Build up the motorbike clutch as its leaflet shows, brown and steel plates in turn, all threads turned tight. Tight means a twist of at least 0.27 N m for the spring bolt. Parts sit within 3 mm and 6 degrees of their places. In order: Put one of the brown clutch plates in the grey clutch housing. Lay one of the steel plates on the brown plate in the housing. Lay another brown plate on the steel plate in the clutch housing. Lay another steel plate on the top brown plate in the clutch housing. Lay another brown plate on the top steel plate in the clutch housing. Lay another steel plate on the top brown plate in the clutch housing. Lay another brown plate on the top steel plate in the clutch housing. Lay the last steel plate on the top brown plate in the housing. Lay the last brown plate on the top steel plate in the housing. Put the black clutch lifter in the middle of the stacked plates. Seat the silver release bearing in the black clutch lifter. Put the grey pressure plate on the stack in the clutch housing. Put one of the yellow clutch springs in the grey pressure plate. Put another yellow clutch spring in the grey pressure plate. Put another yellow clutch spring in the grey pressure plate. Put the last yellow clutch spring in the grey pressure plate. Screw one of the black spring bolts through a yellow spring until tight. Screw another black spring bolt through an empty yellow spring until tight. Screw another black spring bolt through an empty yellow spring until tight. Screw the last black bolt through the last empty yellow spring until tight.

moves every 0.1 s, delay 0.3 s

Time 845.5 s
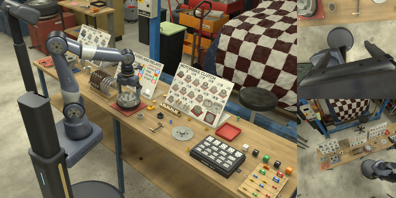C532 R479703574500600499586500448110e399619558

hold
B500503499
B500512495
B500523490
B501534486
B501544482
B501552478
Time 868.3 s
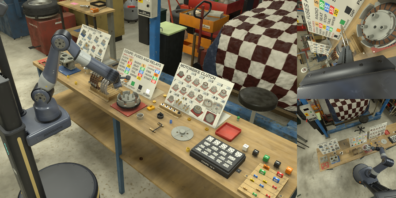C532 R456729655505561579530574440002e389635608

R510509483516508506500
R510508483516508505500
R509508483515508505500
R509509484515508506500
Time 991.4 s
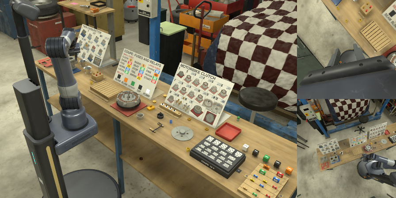C532 R379694672485591539593500536043e395628566

B497530500
B497534500
B497539500
B497542500
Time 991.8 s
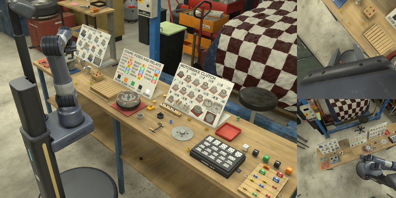C532 R372694679485591539593500535043e387628572

B497545500
B496548500
B495552500
B495555500
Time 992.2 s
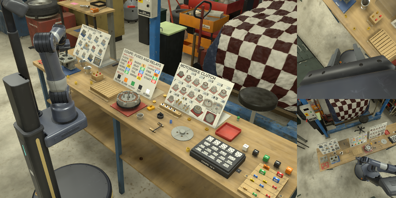C532 R358694689485591539593500535043e374628583

B496558500
B496560500
B495563500
B494564500
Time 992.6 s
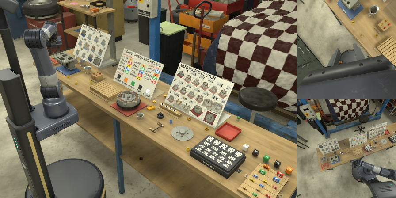C532 R341694704485591539593500536043e356628597

B494566500
B495569500
B495571500
B494571500
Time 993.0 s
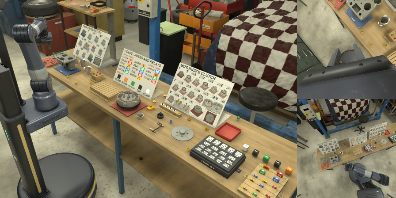C532 R319694721485591539593500535043e335628615

B494572500
B494573500
B494573500
B494574500
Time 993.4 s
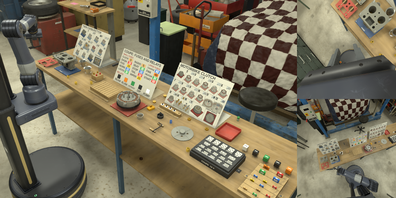C532 R299694739485591539593500535043e311628634

B494574500
B494574499
B494573499
B494573500
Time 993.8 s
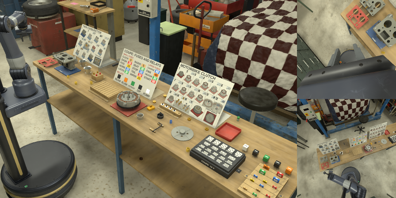C532 R270694762485591539593500535043e286628655

B494571501
B495571500
B495570500
B494569500
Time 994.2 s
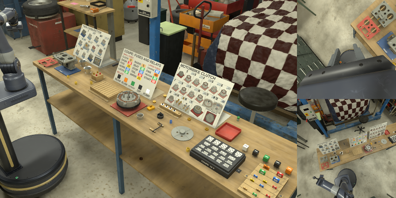C532 R245694783485591539594500535043e260628676

B494567500
B495563500
B495562500
B495560500
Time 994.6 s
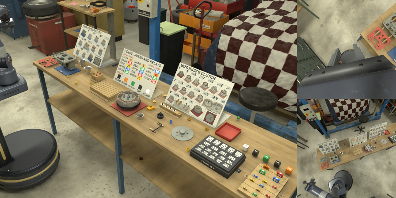C532 R221694803485591539594500535043e236628696

B496557500
B496553500
B496550500
B496548500
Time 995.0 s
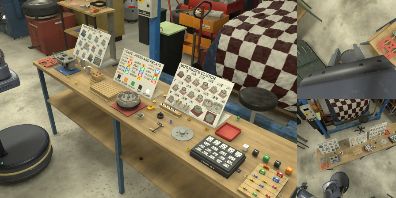C532 R199694820485591539594500535043e215628713

B496545500
B497541500
B497537500
B497533500
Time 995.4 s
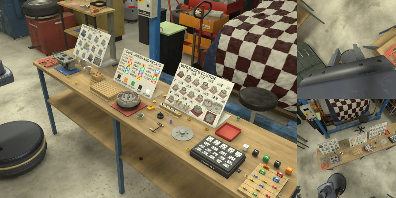C532 R182694835485591539594500535043e198628728

B498529500
B498526500
B498522500
B499517500
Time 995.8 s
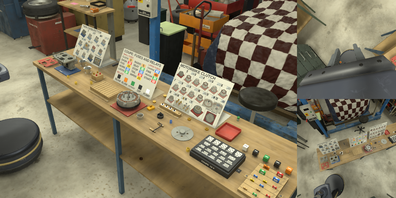C532 R169694845485591539594500535043e185628738

B499513500
B499509500
B499504500
B500502498
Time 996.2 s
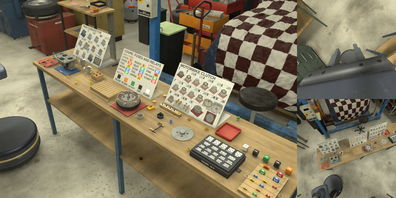C532 R161694852485591539594500535043e177628745

B500505493
B500511485
B500517477
B500523470
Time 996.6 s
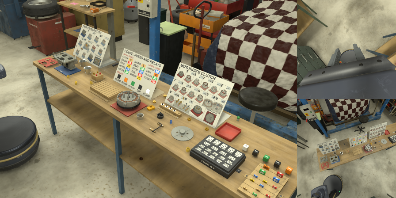C532 R159694853485591539594500535043e175628746

B501528463
B501533456
B501538449
B501543443
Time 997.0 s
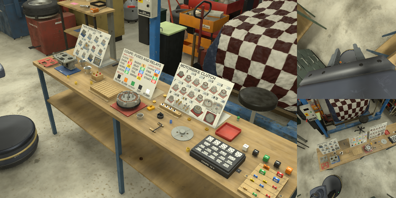C532 R161694858488591540596500529043e169628751

B502546438
B502550433
B502553429
B503555426
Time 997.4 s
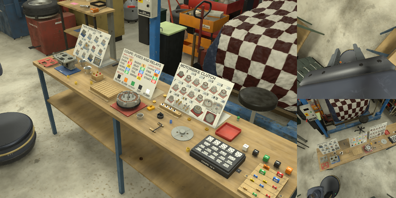C532 R165694869494591542599500514043e157628762

B503558422
B503560420
B504561418
B504560419
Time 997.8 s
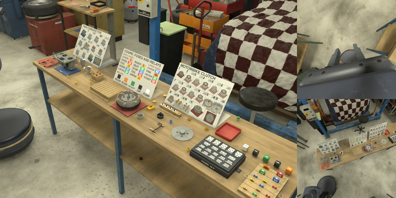C532 R174694884503591542600500492043e143628781

B503561418
B503559420
B503559420
B503557424
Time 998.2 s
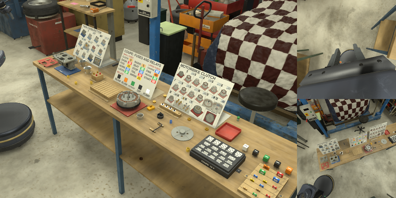C532 R188694898514591540595500467043e132628806

B503555427
B502552431
B502548435
B502544440
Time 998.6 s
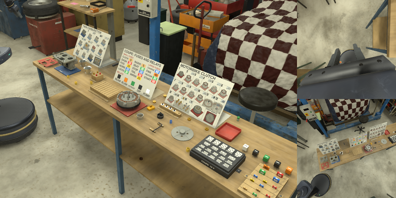C532 R204694908523591535584500446043e128628832

B501541445
B501536452
B501531459
B500525466
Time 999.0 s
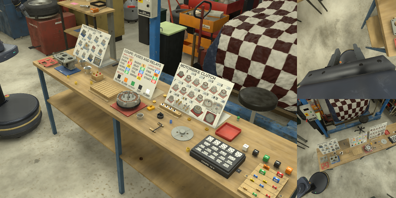C532 R220694912530591530571500430043e129628853

B500520473
B500515480
B500509488
hold
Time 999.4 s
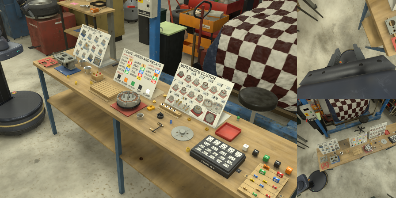C532 R230694914533591526561500421043e132628867

hold
hold
hold
hold
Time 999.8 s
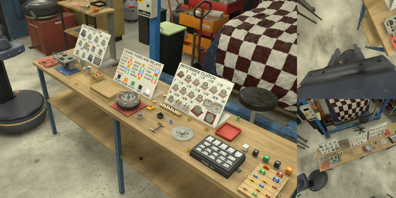C532 R233694914534591524558500419043e134628871

B501504499
B501510497
B502518495
B503524493
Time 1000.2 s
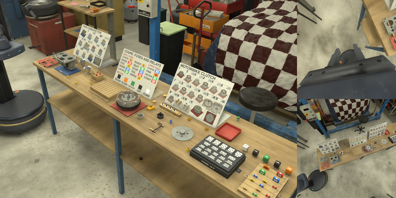C532 R233694914534591524558500419043e134628871

B504530491
B505537489
B506543487
B507547486
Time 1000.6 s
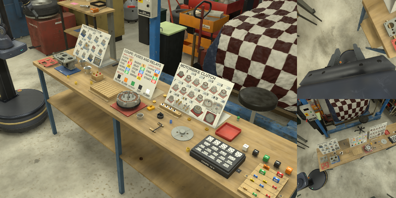C532 R239694919535591524557500418043e138628877

B508552484
B508556483
B508561482
B509564481
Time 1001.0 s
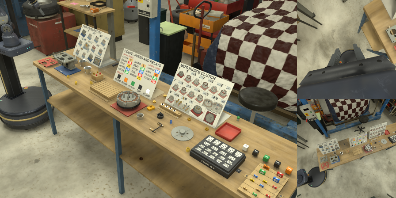C532 R252694931536591522553500415043e149628892

B510567480
B510567480
B510570479
B510571479
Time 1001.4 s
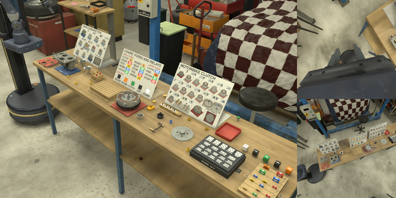C532 R269694944537591521549500413043e166628913

B511571479
B511570479
B510569480
B509567480
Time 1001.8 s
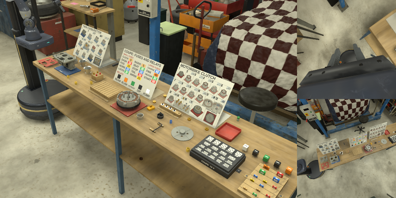C532 R294694962538591518543500410043e186628935

B509563481
B509559482
B508556483
B507551485
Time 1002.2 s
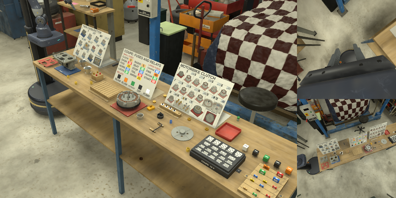C532 R318694977539591515537500407043e209628957

B506547486
B506542488
B505536490
B504530491
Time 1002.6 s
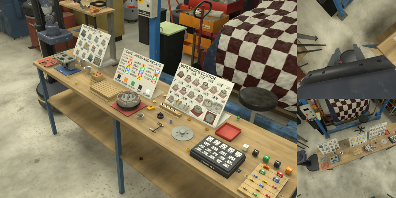C532 R337694987540591513532500405043e228628973

B503523493
B502516495
B501509497
B501504498
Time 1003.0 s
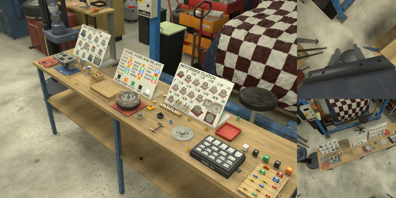C532 R349694992540591512530500404043e241628983

B500505493
B499512484
B498520475
B498528466
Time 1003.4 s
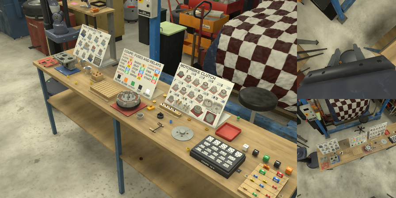C532 R352694994540591512528500404043e245628986

B498534457
B499541448
B499546441
B499551435
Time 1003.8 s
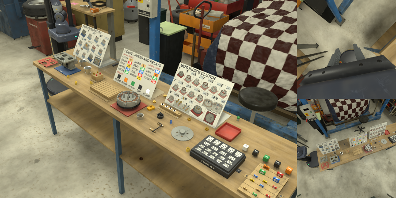C532 R359694992541591508520500402043e250628993

B498555430
B499558426
B499561422
B499561422
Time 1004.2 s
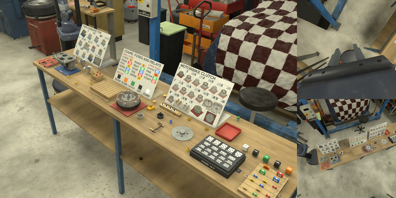C532 R372694987542591500501500400043e264628999

B499562419
B499561422
B499559424
B499557427
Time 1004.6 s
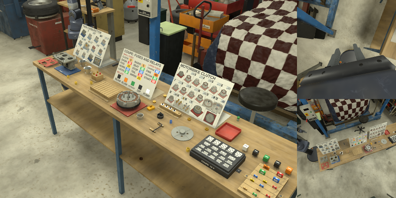C532 R387694978541591490477500403043e286628999

B499553433
B499549438
B498544444
B498538451
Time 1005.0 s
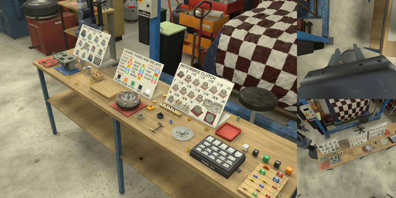C532 R399694965538591481455500411043e312628999

B498531460
B499524469
B499517477
B499510488
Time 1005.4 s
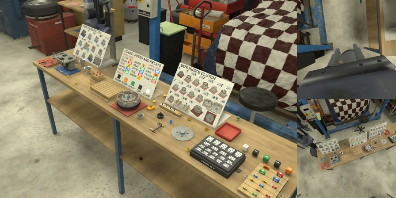C532 R405694954534591475441500419043e331628999

hold
hold
hold
hold
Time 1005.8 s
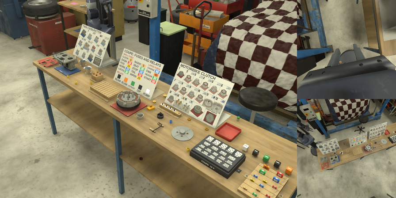C532 R407694950533591473437500422043e340628999

B500500499
B501505493
B504516481
B508528467
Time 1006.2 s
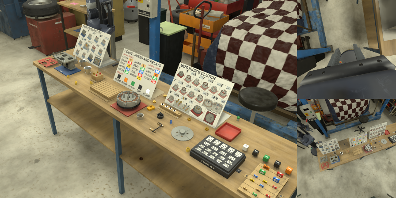C532 R407694950533591473437500422043e340628999

B511538455
B514546443
B517552435
B518556431
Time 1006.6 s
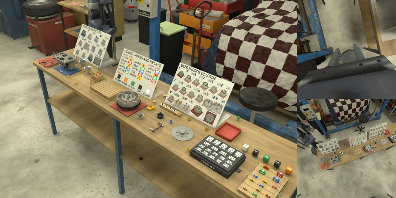C532 R408694943531591471431500427043e346628999

B518557429
B518556430
B517553434
B515547441
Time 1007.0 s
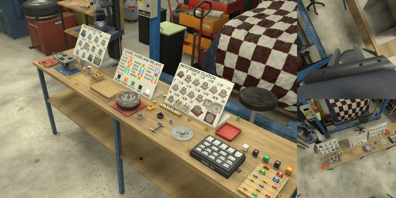C532 R410694920524591465418500443043e366628999

B511538453
B508528465
B505517479
B502507492
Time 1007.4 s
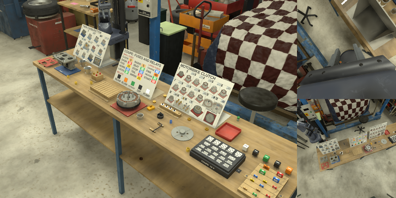C532 R407695898517591462409500459043e384628999

B500505499
B500510501
B500517501
B500523500
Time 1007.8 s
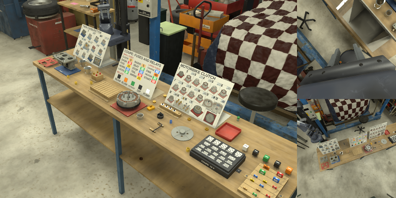C532 R405694893515591461406500465043e390628999

B500529500
B501535500
B501541500
B501547500
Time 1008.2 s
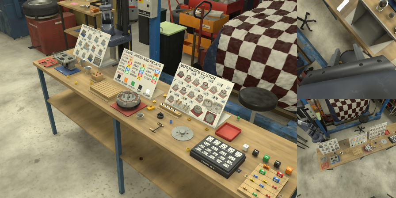C532 R411694887515591461407500464043e394628995

B500552500
B500555500
B501559500
B501562500
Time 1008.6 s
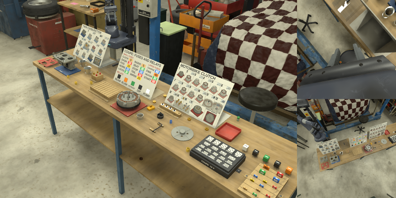C532 R425694873515591461407500464043e407628982

B501566500
B501568500
B501570500
B501571500
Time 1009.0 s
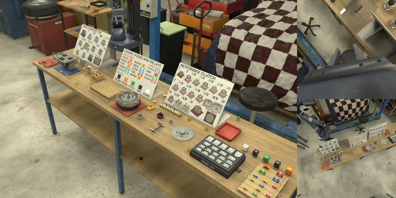C532 R444694855515591461407500464043e426628964

B501572500
B501571500
B501571500
B501569500
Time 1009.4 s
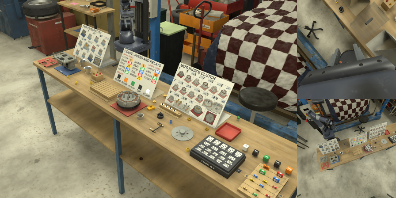C532 R466694832515591461407500464043e448628942

B501569500
B501566500
B501563500
B501560500
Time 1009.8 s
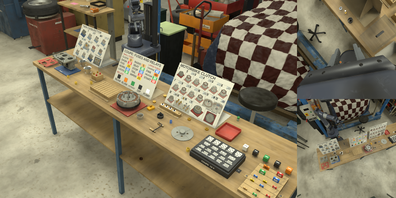C532 R488694811515591461407500464043e470628920

B501555500
B501550500
B501545500
B501540500
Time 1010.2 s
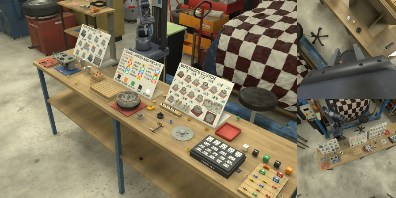C532 R508694791515591461407500464043e490628900

B500534500
B500529500
B500523500
B501516500
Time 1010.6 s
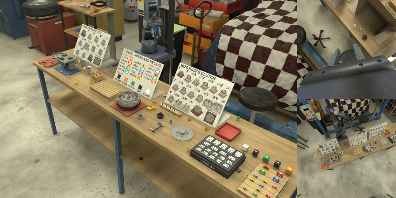C532 R522694777515591461407500464043e504628886

B500509500
hold
hold
hold
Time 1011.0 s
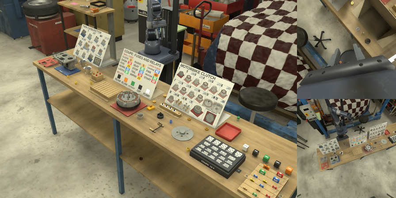C532 R528694771515591461407500464043e512628878

hold
hold
hold
R496514491502507500500
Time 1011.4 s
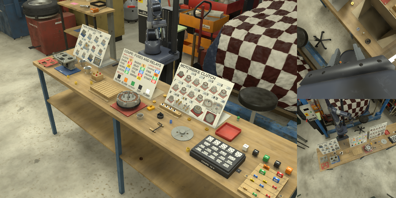C532 R528694771515591461407500464043e512628878

R493529480505515499500
R492538474506519499500
R491540473506520499500
R491541473506520499500
R491542473506521500500
